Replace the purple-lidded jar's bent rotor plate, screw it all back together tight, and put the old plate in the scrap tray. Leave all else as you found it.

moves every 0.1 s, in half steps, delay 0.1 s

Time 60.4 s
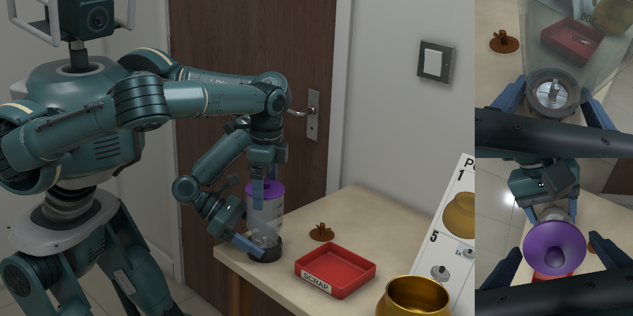C524 R513653541500600500512500599102e459584490 L515684540583547470466500406078e519615592

R500500500500388500500
R500500500500390500500e502516491
R500500500500390500500
R500500502500388500500
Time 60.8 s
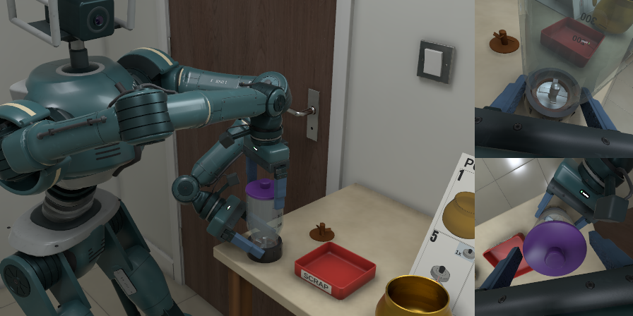C524 R513653541500600500436500577102e460588488 L515684540583547470466500406078e519615592

R500500500502392500500
R500500500502390500500
R498500500500392500500
R498502500500406500500
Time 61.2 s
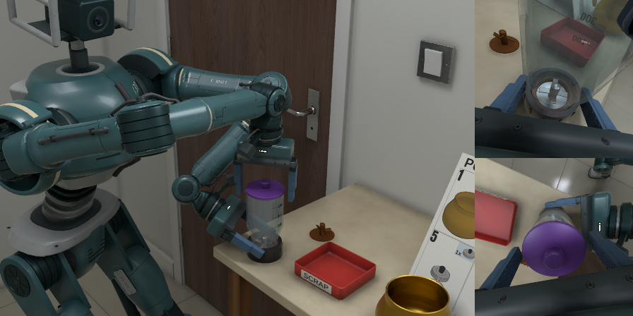C524 R513653541500600500400500508102e461593486 L515684540583547470466500406078e519615592

R500500500500428500468
R500500500500456500500
R500500502500486500500
R500500500500522500500e499488504
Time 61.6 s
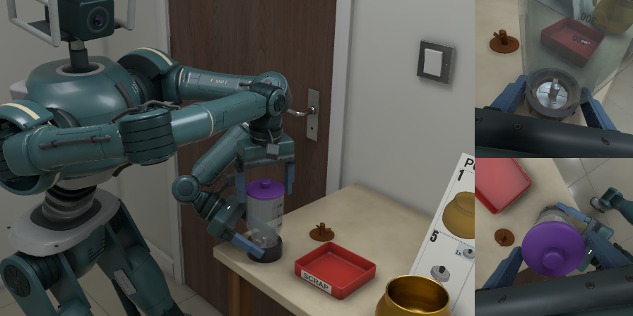C524 R513653541500600500407500464088e461595486 L515684540583547470466500406078e519615592

R500500500500556500500
R500500500500584500500
R500500500500602500500
R500500500500610500500
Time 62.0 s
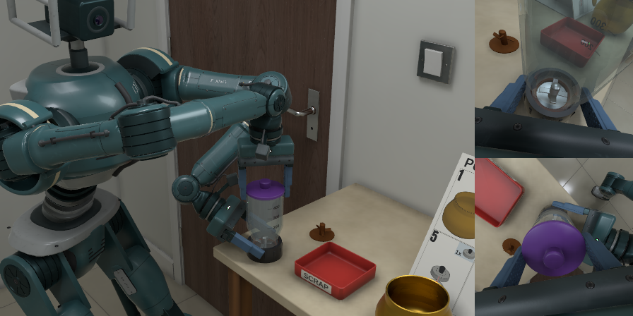C524 R513653541500600500400500508082e461592487 L515684540583547470466500406078e519614592

R500500500498612500500
R500500500498612500500
R500500500500612500500e494474511
R500500498500612500500
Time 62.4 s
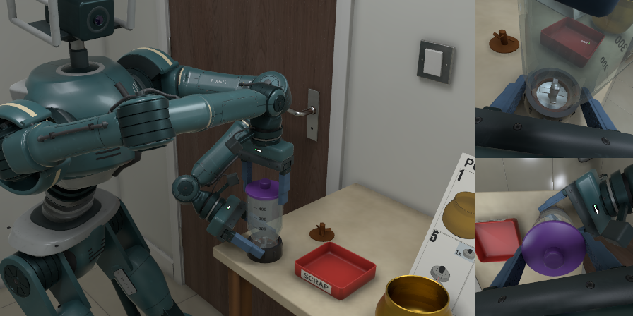C524 R513653541500600500437500578082e460588488 L515684540583547470466500406078e519615592

R500500500498612500500
R500500500498610500500
R500500498500610500500
R500500498500610500500
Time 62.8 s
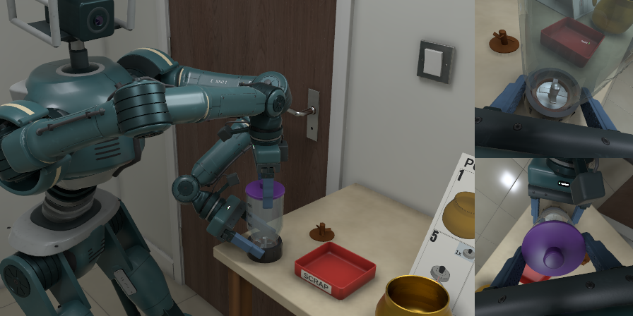C524 R513653541500600500513500599082e459583491 L515684540583547470466500406078e519615592

R500500498498612502500e494472520
R500500500498612502500
R500500500498612500500
R498500498498614500500
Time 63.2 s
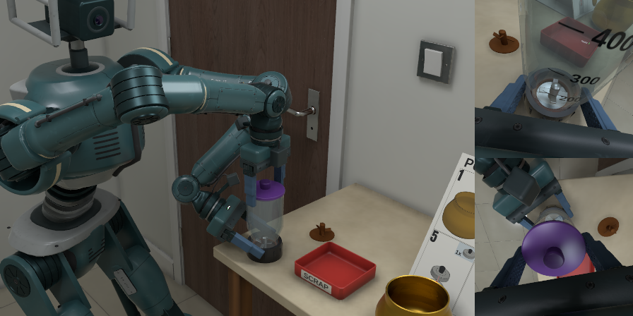C524 R513654541500600500581500559082e457577495 L515684540583547470466500406078e519614592

R500500498500610500500
R500500498500610502500
R500500500498604502500
R500500500498568502500
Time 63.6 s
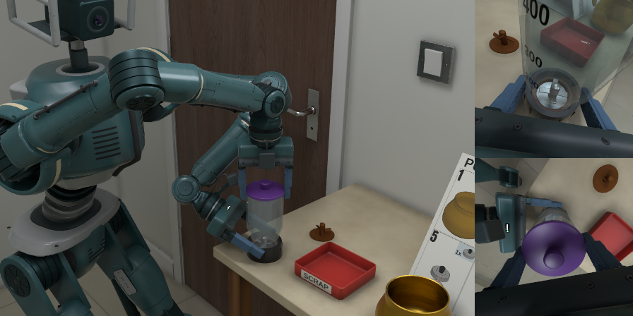C524 R513654541500600501598500482082e456573499 L515684540583547470466501406078e519614592

hold
R498500498500504500500
hold
hold
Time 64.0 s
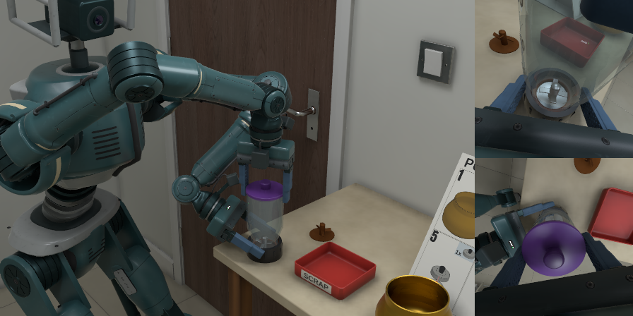C524 R513654541501600500593500463082e456572500 L515684540583547470466501406078e519615592

R500500500500498502520
R500500500500488502500
R500500500500452500500
R500500500500414500500
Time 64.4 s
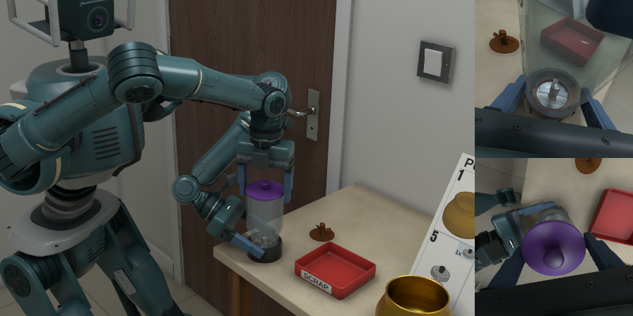C524 R513654541500600500595500470096e456573499 L515684540583547470466500406078e519615592

R500500500500394500500
R500500502500388500500
R500500500500390500500
R500500500500392500500e505520485
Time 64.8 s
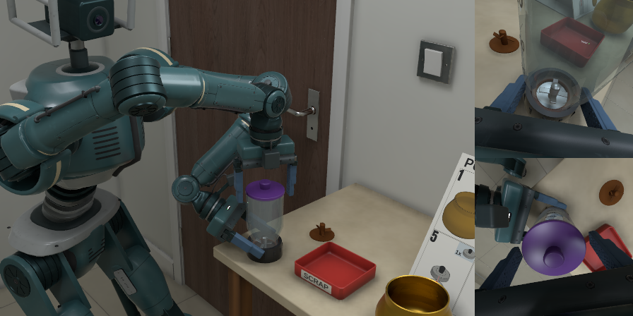C524 R513654541500600500590500544102e458578494 L515684540583547470466500406078e519615592

R500500500500388500500
R500500502500388500500
R500500500502388500500
R500500500502388500500
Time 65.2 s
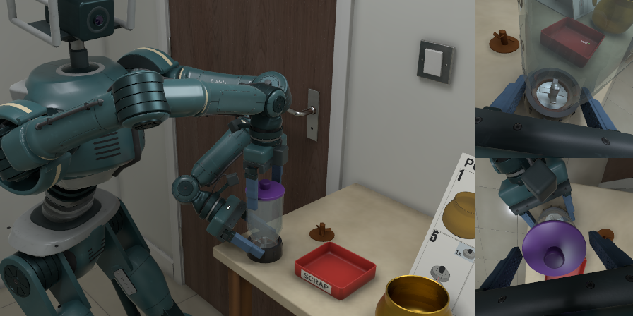C524 R513654541500600500531500595102e459583491 L515684540583547470466500406078e519615592

R500500500500390500500
R500500502500392500500
R500502502502390500500
R500500500502390500500e502514491
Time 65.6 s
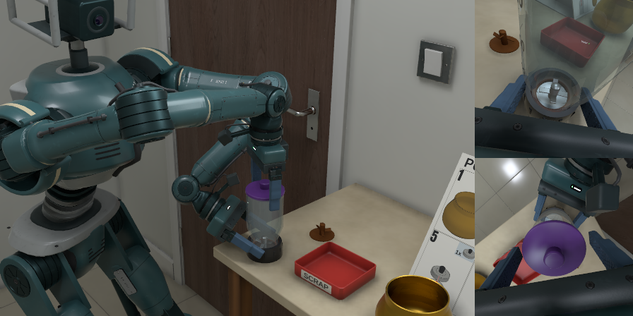C524 R513654541500600500453500588102e460589488 L515684540583547470466500406078e519615592

R500500500500390500500
R500500500500390500500
R500502500500390500500
R500500500500392500500
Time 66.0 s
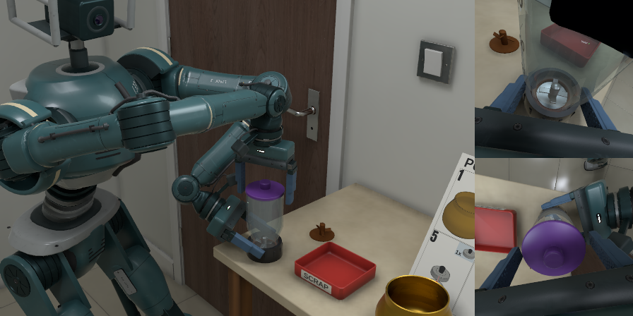C524 R513654541500600500404500527102e461592487 L515684540583547470466500406078e519615592

R498500500500408500500
R500500500502428500468
R500500500500458500500
R500500500500486500500
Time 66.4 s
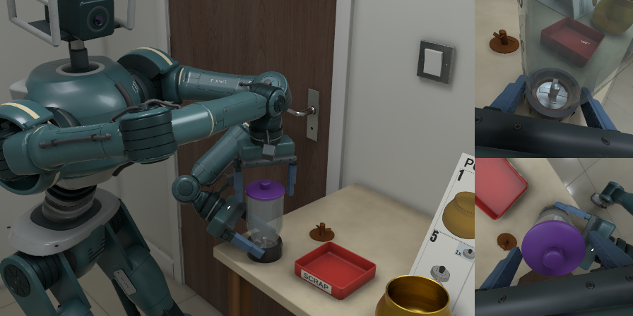C524 R513654541500600500406500467097e462595486 L515684540583547470466500406078e519614592

R500500502500522500500
R500500500500554500500
R500500500500580500500e497482505
R500500500500594500500
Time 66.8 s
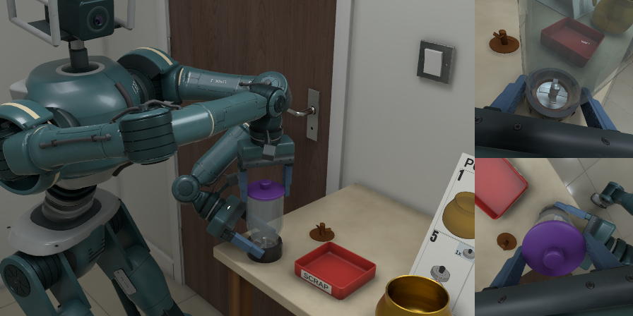C524 R513654541500600500401500489082e461593486 L515684540583547470466500406078e519614592

R500500500500600500500
R500500500500602500500
R500500500500602500500
R500500500498604500500
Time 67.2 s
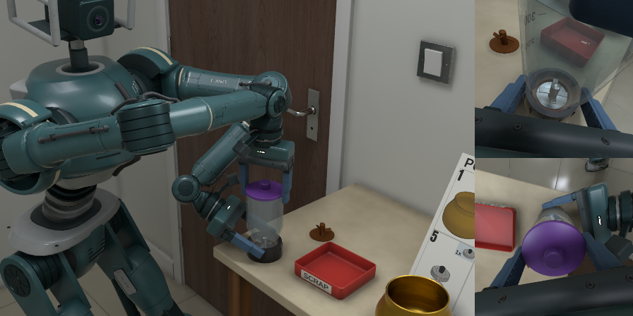C524 R513654541500600500419500558082e461590487 L515684540583547470466500406078e519614592

R500500500498602500500e494476511
R500500500500602500500
R500500500500602500500
R500500500498602500500
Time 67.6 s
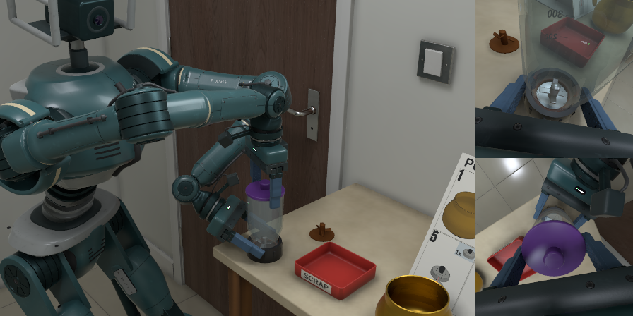C524 R513654541500600500480500598082e460586489 L515684540583547470466500406078e519615592

R500500500498602500500
R500500500500602500500
R500500498500600500500e493474518
R500500500500596502500
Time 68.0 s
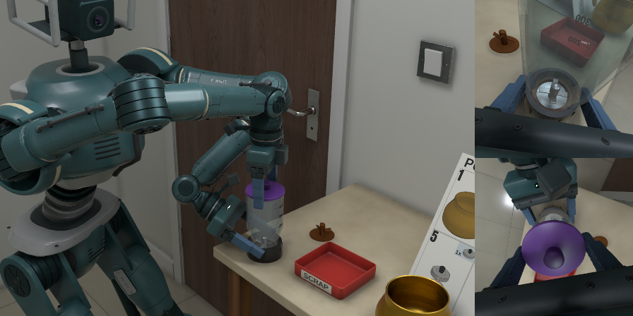C524 R513654541500600501551499586082e458581492 L515684540583547470466500406078e519615592

R500500500498562502500
hold
R500500500500504500500
hold
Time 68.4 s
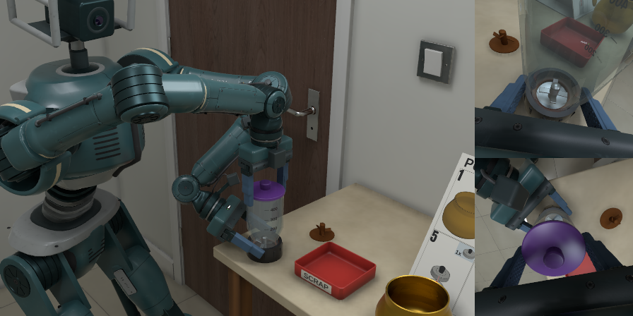C524 R513654541500600500578500562082e458579494 L515684540583547470466500406078e519615593

hold
R500500500500516500500
R500500500500534500500
R500500500498542500500
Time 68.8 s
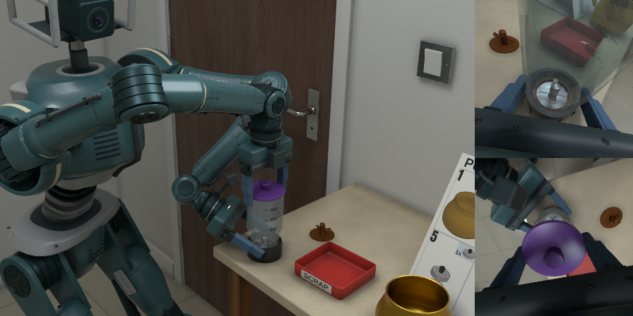C524 R513654541500600501583499556082e458578494 L515684540583547470466500406078e519615592

R500500500498542500500
R500500500500540502500
R500500498500540502500
R500500500500542500500
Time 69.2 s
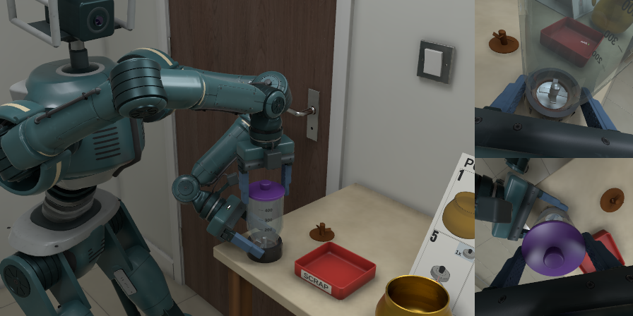C524 R513654541500600500594500533082e457577495 L515684540583547469465500406078e519614593

R498500500498542500500
R500500500498532500500
R500500500500522502500
R500500500500518502500
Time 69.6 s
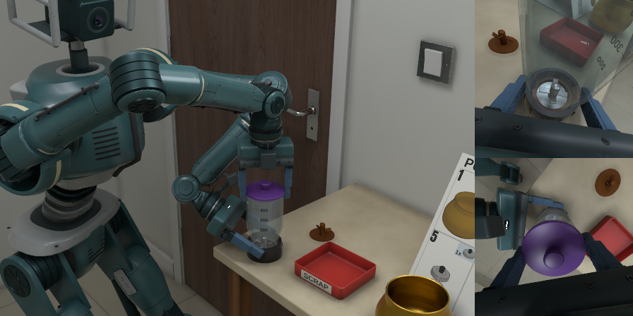C524 R513654541500600500600500506082e457575497 L515684540582547469464500407078e520614593

R500500500500496500500 L500500500500500500500
hold
hold
hold
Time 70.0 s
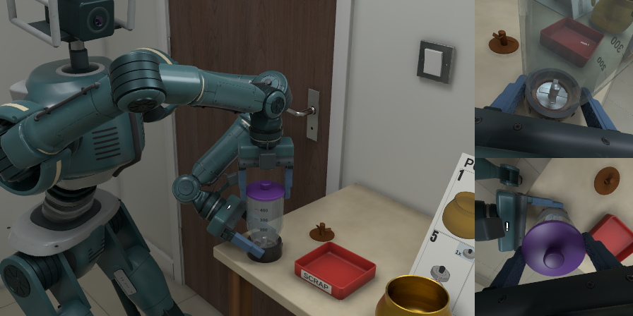C524 R513654541500600500600500506082e457575497 L515684540583547469465500406078e519614593

hold
R500500500500498500524 L500500498500502500528
hold
hold
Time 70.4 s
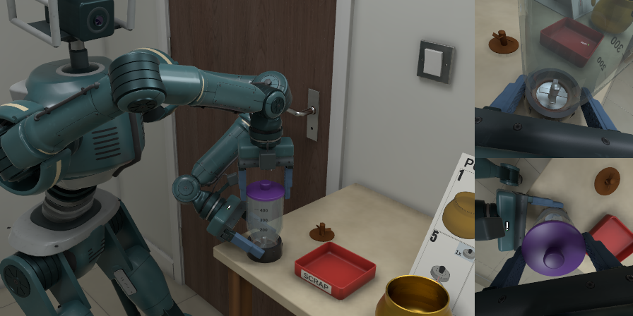C524 R513654541500600500600500507082e457575497 L515684540583547469464500407087e519614593

hold
L500500502
hold
hold
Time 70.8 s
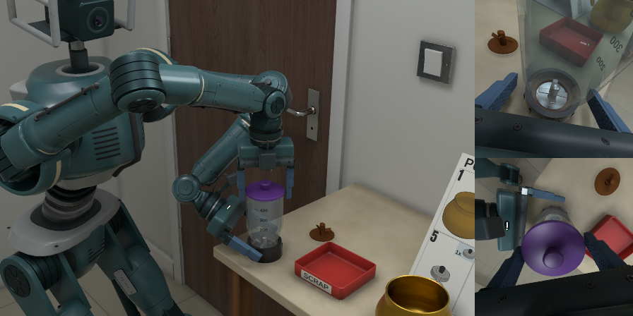C524 R513654541500600500600500507097e457575497 L515684540582547468464500407106e520614593

hold
hold
hold
R500492500 L494498501501500504500
R500476500 L481496506504500509500
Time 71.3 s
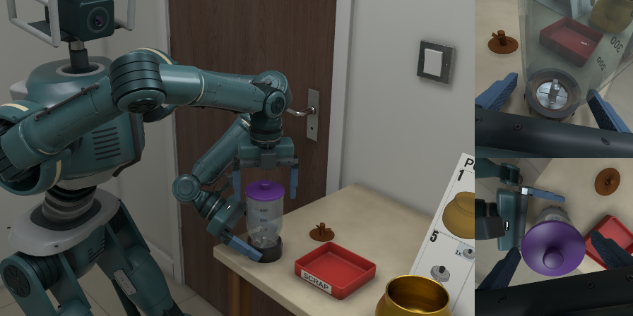C524 R513654541500600500600500507106e457575497 L515684540582548468464500407106e520614593

R500454500 L460490516508498521500
R500430500 L433482525513498534500
R497422484500504500500 L413474533517500546500
R487430454500512500500 L404470541520498551500
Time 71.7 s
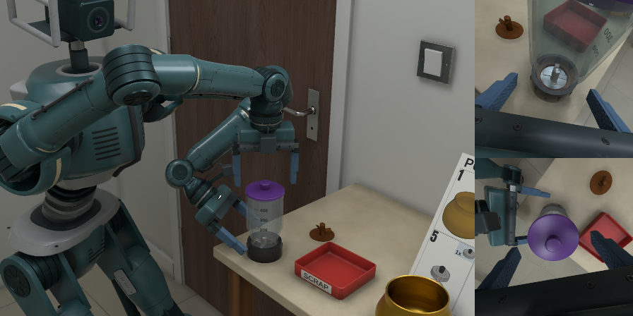C524 R513641540500600500600500506106e453570496 L502681545569567474465500406106e521611597

R477452421500520500500 L424470551518492554460
R469474400500526500500 L472474568516482550460
R467488388498528500500 L520476582512472542460
R466492386498528502500 L555480585508466533460
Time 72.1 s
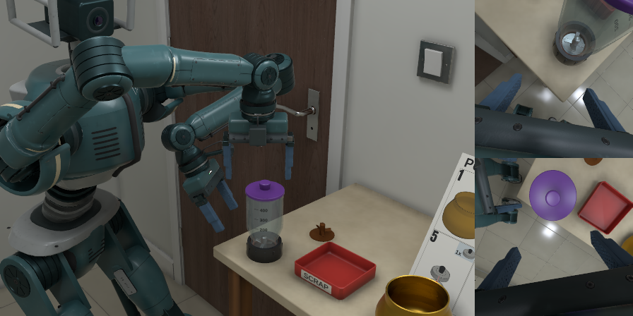C524 R507634521501600500599499489106e442565484 L495675559543590489476500403085e524607615

R466492386500528502500 L572484582505464528460
R467492390500528500500 L580484581502462524464
R470494406498524500500 L584484576501460524500
R479494431498518502500 L589486571499452525500
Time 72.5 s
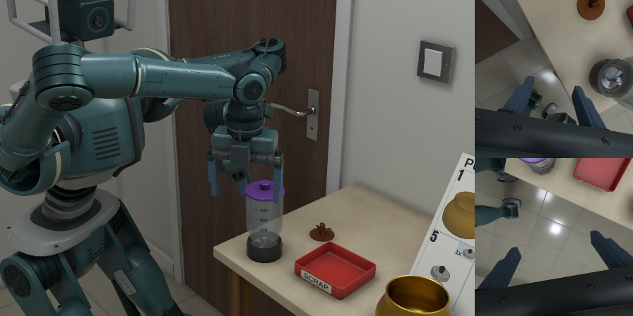C524 R500632498501600500595499469106e430565471 L511671576526597501504500400049e519607646

R489498461498510502500 L592494544497440525500
R497500482 L595502507494424522500
L591510466493412518500e520502456
R500500500500500500500 L582518436492408514500e531502425
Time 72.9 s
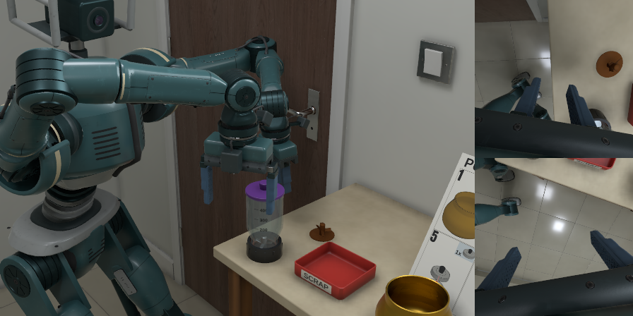C524 R498632493500600499594500465106e428565469 L530671579508600505554500416040e517608650

L572522419492410510500
L565522412491412506500
L555518423493424503500
L540514444494446501500
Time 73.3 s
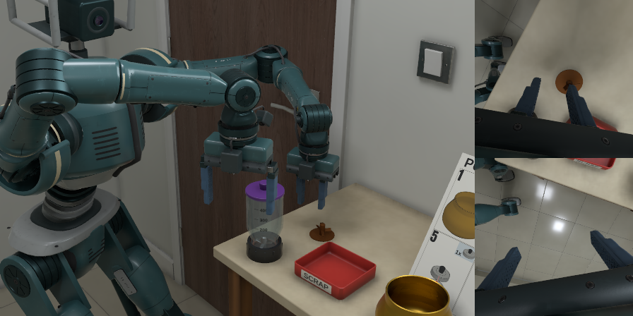C524 R498632493500600500594500465106e428565469 L545676563499600502593501463040e523611633

L522508467496470499500
L509504484
L501502496500498498500
hold
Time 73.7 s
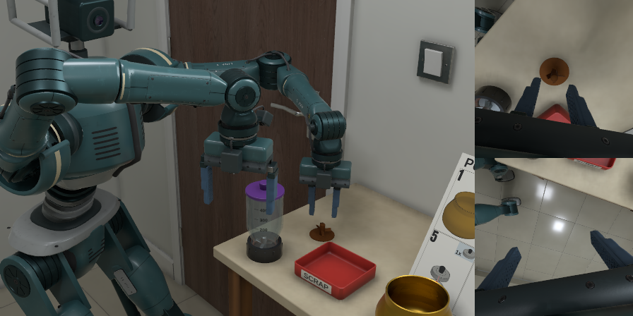C524 R498632493500600500594500465106e428565469 L548677558499600500597500476040e523612629

L500500500
L498508500500500500492
L494526503
L493540503
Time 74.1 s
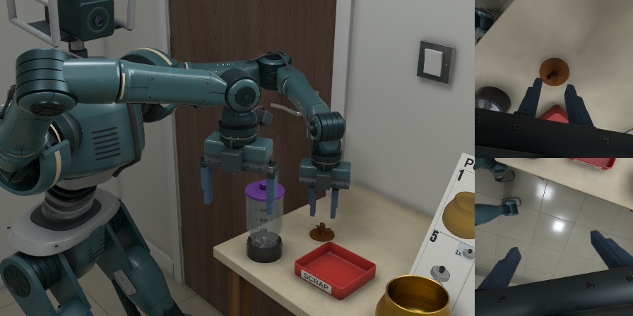C524 R498632493500600500594500465106e428565469 L547679559500600500597500476032e523613629

L496540503
L498530500
L500516500
hold
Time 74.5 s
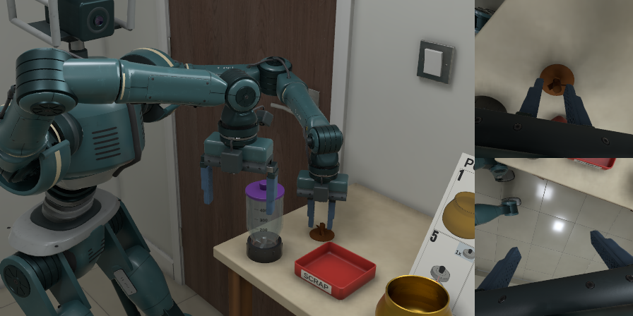C524 R498632493500600500594500465106e428565469 L546686559500600500597500476032e524616629

hold
L500500500500500498475
hold
L500500500500500500500
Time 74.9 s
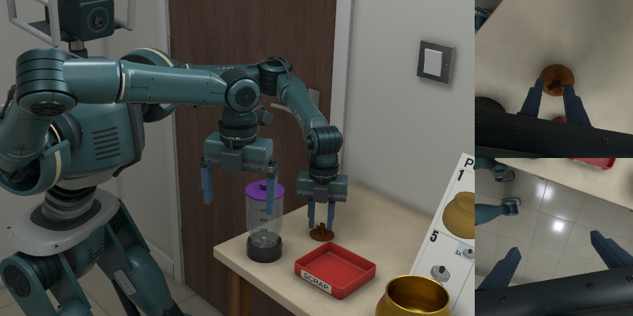C524 R498632493500600500594500465106e428565469 L546686559500600500597500476026e524616629

hold
hold
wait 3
L500482500
L499464496
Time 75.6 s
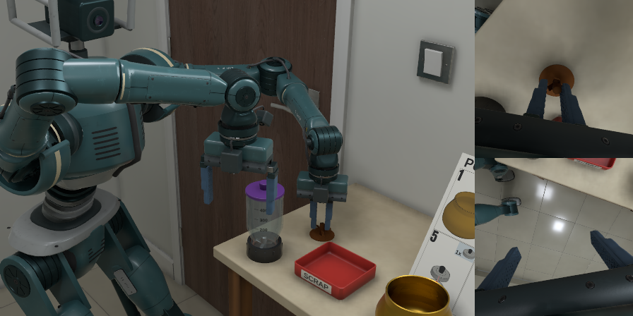C524 R498632493500600500594500465106e428565469 L546685559500600500597500476021e524615629

L501440482500504500500
L500432459500508500500
L502452422500516500500e502472426
L502480394500520500500e500490392
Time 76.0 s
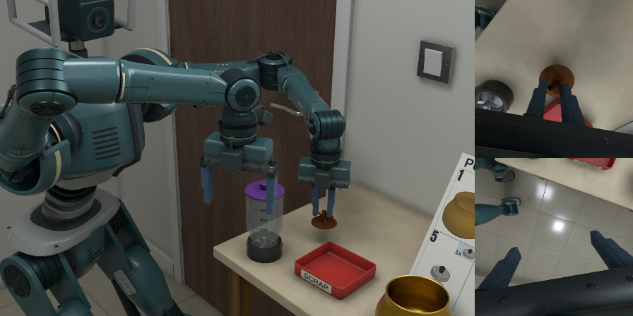C524 R498632493500600499594500465106e428565469 L547673550500600500595500470021e524610621

L504496381500522500500e492504379
L504500389500522498500
L504500416500516498500
L502500447500510498500
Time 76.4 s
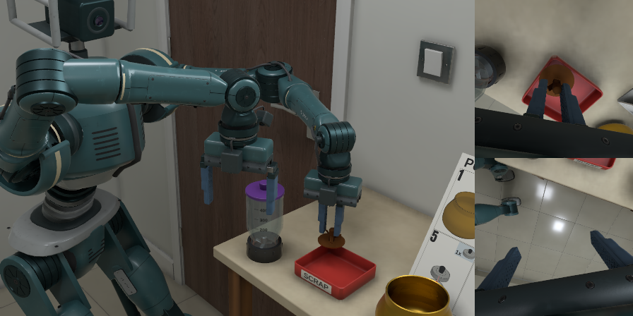C524 R498632493500600500594500465106e428565469 L547672528500600501590501457021e521611598

L501502475
L500502492
hold
hold
L500502490
